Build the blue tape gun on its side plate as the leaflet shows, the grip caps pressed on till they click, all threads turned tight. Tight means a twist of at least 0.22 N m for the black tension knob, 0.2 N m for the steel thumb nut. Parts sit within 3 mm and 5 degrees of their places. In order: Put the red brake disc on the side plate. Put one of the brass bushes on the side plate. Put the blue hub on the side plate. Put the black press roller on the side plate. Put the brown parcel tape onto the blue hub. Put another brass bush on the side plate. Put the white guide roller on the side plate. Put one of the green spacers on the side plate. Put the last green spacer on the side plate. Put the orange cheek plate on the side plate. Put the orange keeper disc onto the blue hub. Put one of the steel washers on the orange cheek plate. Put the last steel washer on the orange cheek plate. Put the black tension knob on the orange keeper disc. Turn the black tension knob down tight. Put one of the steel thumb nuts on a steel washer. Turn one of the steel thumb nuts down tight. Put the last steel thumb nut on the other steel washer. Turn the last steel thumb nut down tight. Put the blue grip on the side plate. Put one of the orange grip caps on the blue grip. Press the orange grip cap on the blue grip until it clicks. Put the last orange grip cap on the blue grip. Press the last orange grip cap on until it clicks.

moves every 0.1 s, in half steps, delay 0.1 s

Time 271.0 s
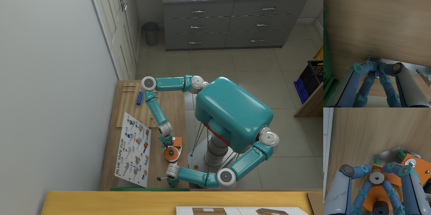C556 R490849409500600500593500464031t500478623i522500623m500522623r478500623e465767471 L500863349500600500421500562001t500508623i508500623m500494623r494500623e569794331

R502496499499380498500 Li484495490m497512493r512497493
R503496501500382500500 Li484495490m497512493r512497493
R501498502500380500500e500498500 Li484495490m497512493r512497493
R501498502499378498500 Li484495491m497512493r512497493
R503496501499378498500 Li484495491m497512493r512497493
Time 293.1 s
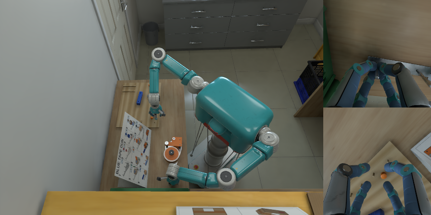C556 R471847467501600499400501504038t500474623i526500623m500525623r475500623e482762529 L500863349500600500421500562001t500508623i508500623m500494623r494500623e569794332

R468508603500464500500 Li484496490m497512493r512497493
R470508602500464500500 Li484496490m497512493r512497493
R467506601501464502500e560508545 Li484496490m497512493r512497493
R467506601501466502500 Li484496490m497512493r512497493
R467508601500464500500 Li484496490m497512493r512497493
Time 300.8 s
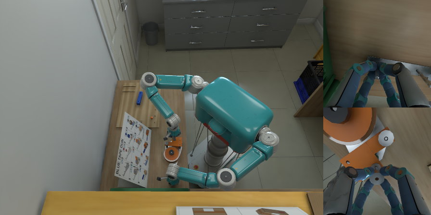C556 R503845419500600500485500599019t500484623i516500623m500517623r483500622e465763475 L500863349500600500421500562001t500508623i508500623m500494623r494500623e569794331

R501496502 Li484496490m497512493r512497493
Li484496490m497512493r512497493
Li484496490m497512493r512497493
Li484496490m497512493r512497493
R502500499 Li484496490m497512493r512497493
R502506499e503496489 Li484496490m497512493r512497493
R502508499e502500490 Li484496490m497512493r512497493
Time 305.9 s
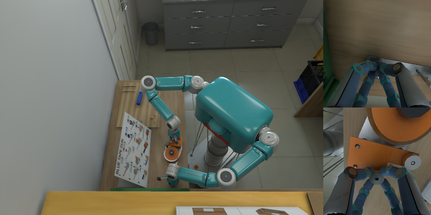C556 R503849419501600500419501559020t500484623i516500623m500517623r483500622e464769474 L500863349500600500421500562001t500508623i508500623m500494623r494500623e569794331

Rm498488494 Li484496490m497512493r512497493
R501498502501496502500t500505498i494500497m499493497r507500497 Li484496490m497512493r512497493
R500498500501492502500t500501500i499500500m500499500r501500500 Li484496490m497512493r512497493
R500498500500472500500t500499500i501500500m500501500r499500500e501494497 Li484496490m497512493r512497493
R501498502499430498500t500497500i502500500m500502500r498500500 Li484496490m497512493r512497493
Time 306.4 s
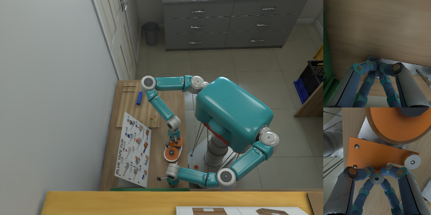C556 R503849419500600500418500558021t500483623i516500623m500518623r482500623e464769474 L500863349500600500421500562001t500508623i508500623m500494623r494500623e569794331

R501498502499394498500t500496500i503500500m500503500r497500500 Li484496490m497512493r512497493
R501498502500382500500t500496500i504500500m500504500r496500500e501496497 Li484496490m497512493r512497493
R501498502500380500500m500503500 Li484496490m497512493r512497493
R503498501499378498500i503500500r499500500 Li484496490m497512493r512497493
R503496501499380498500e500496500 Li484496490m497512493r512497493
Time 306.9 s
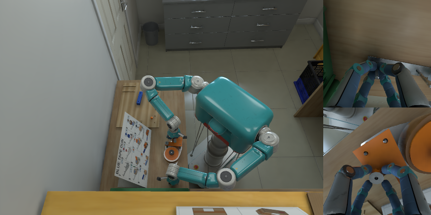C556 R503849419500600500404500472030t500478624i520500623m500522623r478500623e464768473 L500863349500600500421500562001t500508623i508500623m500494623r494500623e569794332

R501496502497378499500 Li484496491m497512493r512497493
R503498501499378498500 Li484496491m497512493r512497493
R501498502500380500500e501496497 Li484496490m497512493r512497493
R500496500500380500500 Li484496490m497512493r512497493
R503496501499380498500 Li484496490m497512493r512497493
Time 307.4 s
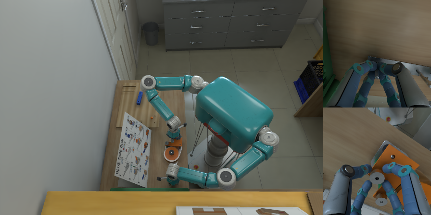C556 R503849419500600500483500401031t500478624i522500623m500522623r478500623e464767473 L500863349500600500421500562001t500508623i508500623m500494623r494500623e569794332

R501498502499380498500e499498503 Li484496490m497512493r512497493
R501498502497380499500 Li484496490m497512493r512497493
R503496501498380501500 Li484496490m497512493r512497493
R501498502500380500500e501494497 Li484496490m497512493r512497493
R501498502500380500500 Li484496490m497512493r512497493
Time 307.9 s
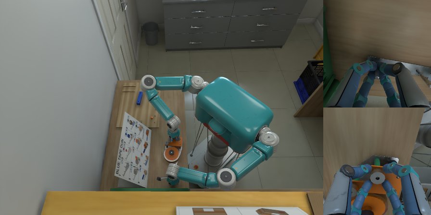C556 R503849419500600500581500442031t500478624i522500623m500522623r478500623e464767473 L500863349500600500421500562001t500508623i508500623m500494623r494500623e569794331

R501496502500378500500 Li484496490m497512493r512497493
R503496501499378498500 Li484496490m497512493r512497493
R501498502499380498500e503496496 Li484496490m497512493r512497493
R500498500498382501500 Li484496490m497512493r512497493
R500496500498378501500 Li484496490m497512493r512497493
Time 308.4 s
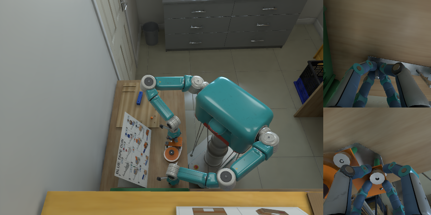C556 R503849419501600500588499547031t500478624i522500623m500522623r478500623e465766473 L500863349500600500421500562001t500508623i508500623m500494623r494500623e569794331

R501498502499380498500 Li484496490m497512493r512497493
R501498502499382498500e502494499 Li484496490m497512493r512497493
R503496501499380498500 Li484496490m497512493r512497493
R503496501500378500500 Li484496490m497512493r512497493
R501498502500398500500 Li484496490m497512493r512497493
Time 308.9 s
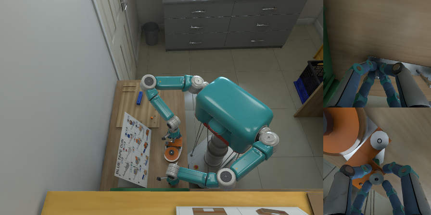C556 R503849419501600500496500600031t500478624i522500623m500522623r478500623e465765473 L500863349500600500421500562001t500508623i508500623m500494623r494500623e569794331

R501498502500444500500 Li484496490m497512493r512497493
Li484496490m497512493r512497493
Li484496490m497512493r512497493
Li484496490m497512493r512497493
Rt500506500i494500500m500495500r505500500 Li484496490m497512493r512497493
R501498502500504500500 Li484496490m497512493r512497493
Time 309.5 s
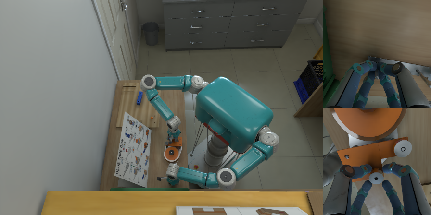C556 R503849419500600500451500587031t500478624i522500623m500522623r478500623e465765473 L500863349500600500421500562001t500508623i508500623m500494623r494500623e569794331

R501498502500512500500t500506500m500495500 Li484496490m497512493r512497493
R501496502500522500500t500501499i494500500m500494500r501500500 Li484496490m497512493r512497493
R501498502500544500500t500503499i498500500m500498500 Li484496490m497512493r512497493
R501498502498578501500t500507497i493500497m500493497r508500497e502500499 Li484496490m497512493r512497493
R500498500499606503500t500512495i488500493m500488493r514500493 Li484496490m497512493r512497493
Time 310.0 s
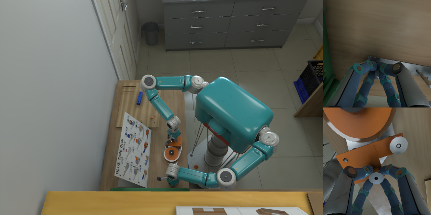C556 R503849419500600500468500595022t500481624i517500624m500517624r480500624e465765473 L500863349500600500421500562001t500508623i508500623m500494623r494500623e569794331

R503496501501616502500t500514494i483500491m500484491r518500491 Li484496491m497512493r512497493
R503496501500618500500i485500491e500500500 Li484496490m497512493r512497493
R501496502500618500500t500512494r516500492 Li484496490m497512493r512497493
R500496500501620502500 Li484496490m497512493r512497493
R500496500501618502500i485500492 Li484496490m497512493r512497493
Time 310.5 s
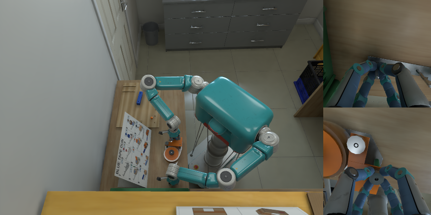C556 R503849419500600500566500575019t500484623i515500623m500516623r483500622e465766473 L500863349500600500421500562001t500508623i508500623m500494623r494500623e569793332

R502496499501618502500e501496497 Li484496490m497512493r512497493
R502496499500618500500 Li484496490m497512493r512497493
R502496499500618500500 Li484496490m497512493r512497493
R500496500500618500500 Li484496490m497512493r512497493
R501496502501616502500e501498497 Li483496489m497513492r513497492
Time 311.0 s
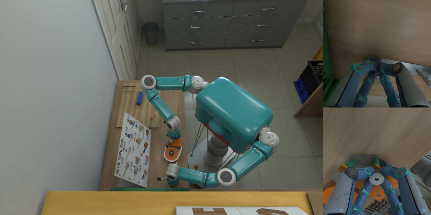C556 R503849419500600500597500475019t500484623i515500623m500516623r483500622e465766473 L500863349500600500421500562001t500508623i508500623m500494623r494500623e569794331

R501496502501618502500 Li484496490m497512493r512497493
R503496501500618500500 Li484496490m497512493r512497493
R501496502500618500500 Li484496490m497512493r512497493
R501496502501618502500e501500497 Li484496490m497512493r512497493
R500496500501620502500 Li484496490m497512493r512497493
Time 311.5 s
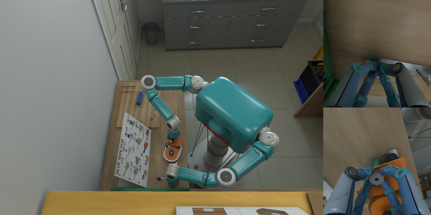C556 R503849419500600500523500403019t500484623i515500623m500516623r483500622e464767474 L500863349500600500421500562001t500508623i508500623m500494623r494500623e569794332

R503496501500618500500 Li484496490m497512493r512497493
R501496502500618500500e499502503 Li484496490m497512493r512497493
R501496502500618500500 Li484496491m497512493r512497493
R503496501501618502500 Li484496491m497512493r512497493
R503496501500618500500m499484491e499500503 Li484496491m497512493r512497493
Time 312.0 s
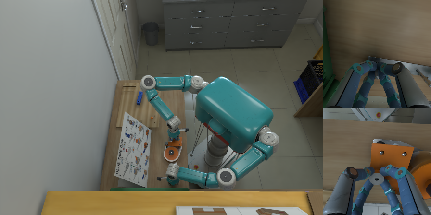C556 R502849419500600500424500435019t500484623i515500623m500516623r483500622e464768474 L500863349500600500421500562001t500508623i508500623m500494623r494500623e569794332

R501496502500620500500 Li484496490m497512493r512497493
R501496502501618502500 Li484496490m497512493r512497493
R503496501501618502500e498498501 Li484496490m497512493r512497493
R504496503500600500500 Li484496490m497512493r512497493
R504496503500556500500 Li484496490m497512493r512497493
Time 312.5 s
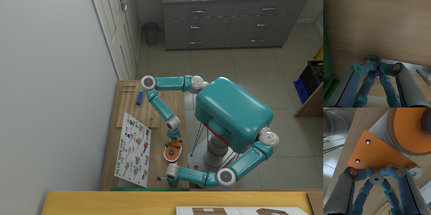C556 R502850419500600500408500538019t500484623i515500623m500516623r483500622e464768474 L500863349500600500421500562001t500508623i508500623m500494623r494500623e569794331

Li484496490m497512493r512497493
Li484496490m497512493r512497493
Li485496491m497512493r512497493
R501496502500498500500t500507497i491500496m499490496r509500496 Li485496491m497512493r512497493
R501494502500492500500t500501499i498500499m500498499r502500499 Li485496491m497512493r512497493
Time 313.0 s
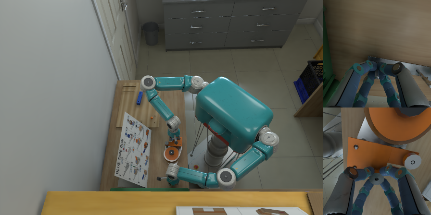C556 R503850419500600500420501560019t500484623i515500623m500516623r483500622e464768474 L500863349500600500421500562001t500508623i508500623m500494623r494500623e569794331

R501494502500472500500t500499500i501500500m500501500r499500500 Li484496490m497512493r512497493
R501496502500430500500t500498500i502500500m500502500r498500500 Li484496490m497512493r512497493
R501496502500396500500t500497500i503500500m500503500r497500500e501496497 Li485496491m497512493r512497493
R501498502500382500500t500495500i505500500m500505500r495500500 Li485496491m497512493r512497493
R503498501499380498500t500496499i505500499 Li485496491m497512493r512497493
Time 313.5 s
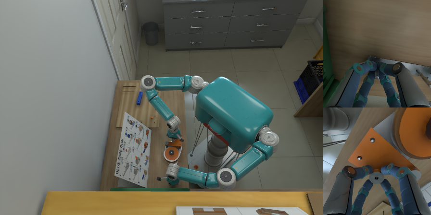C556 R502849419500600500400500506026t500480624i519500623m500519623r480500623e464768474 L500863349500600500421500562001t500508623i508500623m500494623r494500623e569794332

R503498501499380498500t500498499r499500500e500498500 Li484496490m497512493r512497493
R500496500497380499500i502500500 Li484496490m497512493r512497493
R500496500498380501500e503494496 Li484496490m497512493r512497493
R501498502500378500500 Li484496491m497512493r512497493
R503498501500380500500 Li484496491m497512493r512497493
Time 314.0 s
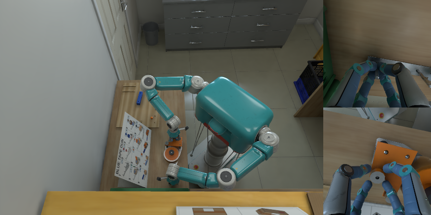C556 R502849419500600500451500413032t500477623i523500623m500523623r478500623e464767474 L500863349500600500421500562001t500508623i508500623m500494623r494500623e569794331

R503498501499380498500r499500500e500496500 Li484496490m497512493r512497493
R501496502499380498500 Li484496490m497512493r512497493
R500496500500380500500 Li484496490m497512493r512497493
R501498502500380500500 Li484496490m497512493r512497493
R503498501499380498500e500496500 Li484496490m497512493r512497493
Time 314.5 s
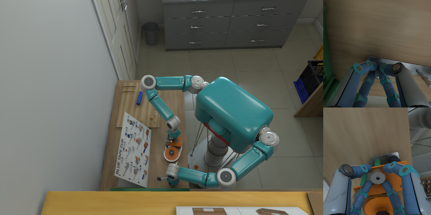C556 R502849419500600500557500418032t500477623i523500623m500523623r477500623e464767473 L500863349500600500421500562001t500508623i508500623m500494623r494500623e569794331

R503498501499380498500 Li484496490m497512493r512497493
R501496502498380501500 Li484496490m497512493r512497493
R501496502498380501500e503494496 Li484496490m497512493r512497493
R501498502500380500500 Li484496490m497512493r512497493
R502498499500380500500 Li484496490m497512493r512497493
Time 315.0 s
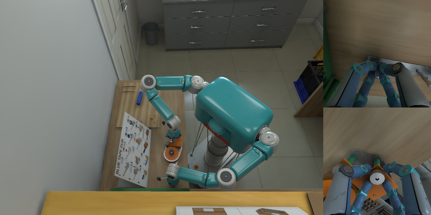C556 R503849419500600500599500516032t500477623i523500623m500523623r477500623e465766473 L500863349500600500421500562001t500508623i508500623m500494623r494500623e569794331

R503498501499380498500 Li484496490m497512493r512497493
R501496502499380498500e502496499 Li484496490m497512493r512497493
R501496502499378498500 Li484496490m497512493r512497493
R500496500500380500500 Li484496490m497512493r512497493
R501498502500380500500e501498497 Li484496490m497512493r512497493
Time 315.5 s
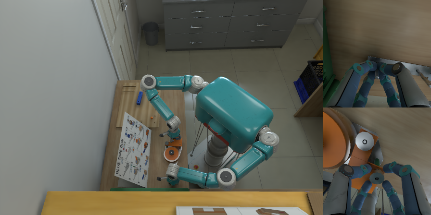C556 R503849419500600500529500596032t500477623i523500623m500523623r477500623e465765473 L500863349500600500421500562001t500508623i508500623m500494623r494500623e569794331

R501498502497380499500 Li484496490m497512493r512497493
R503498501499398498500 Li484496490m497512493r512497493
R501498502500444500500 Li484496490m497512493r512497493
Li484496490m497512493r512497493
Li484496490m497512493r512497493
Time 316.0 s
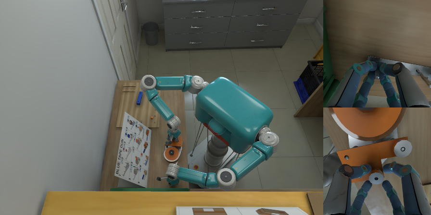C556 R502849419500600500451500587032t500477623i523500623m500523623r477500623e465765473 L500863349500600500421500562001t500508623i508500623m500494623r494500623e569794331

Li484496490m497512493r512497493
Rt500504500i495500500m500495500r504500500 Li484496490m497512493r512497493
R503496501500504500500 Li484496490m497512493r512497493
R503496501500512500500t500504500i495500500m500495500r504500500 Li484496490m497512493r512497493
R503498501500522500500t500505500i495500500m500495500r504500500 Li484496490m497512493r512497493
R501498502500544500500i495500500m500495500r504500500e500498500 Li484496490m497512493r512497493
